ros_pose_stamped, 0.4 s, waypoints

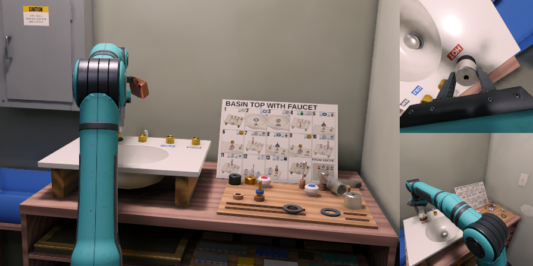R 800 72 1005, 0 0 -100, 61 79 0, 48. Base. Camera -841 -192 1328, 98 -2 -21, -2 -100 3
pose: {position: {x: 0.7997, y: 0.0724, z: 1.0054}, orientation: {x: 0.321, y: 0.947, z: 0.002, w: 0.000}}
gripper: {position: 0.0480}
base: {forward: 0.0000, left: 0.0000, turn_left: 0.000}

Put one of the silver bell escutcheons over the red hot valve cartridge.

pose: {position: {x: 0.7995, y: 0.0727, z: 0.9944}, orientation: {x: 0.321, y: 0.947, z: 0.000, w: -0.001}}
gripper: {position: 0.0421}
base: {forward: 0.0004, left: -0.0001, turn_left: 0.000}
